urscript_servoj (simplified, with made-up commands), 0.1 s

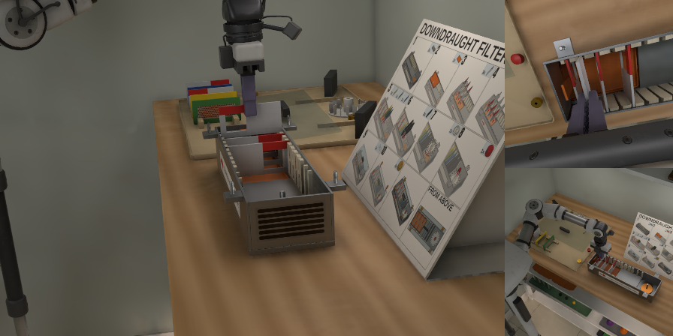R joints -25 108 94 108 75 81 -81, 657 -236 922, 1 -1 -100, 0 -100 1, 3. Torso joints 604. Base. Camera 483 -1541 1232, 12 94 -30, 99 -15 -6
servoj([-0.4341, 1.8774, 1.6348, 1.8833, 1.3073, 1.4123, -1.4212])
rq_move(248)
set_torso([0.604])
set_base([0.000, 0.000, 0.0000])

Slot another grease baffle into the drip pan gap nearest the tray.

servoj([-0.4291, 1.8574, 1.6639, 1.8904, 1.3361, 1.3892, -1.4285])
rq_move(254)
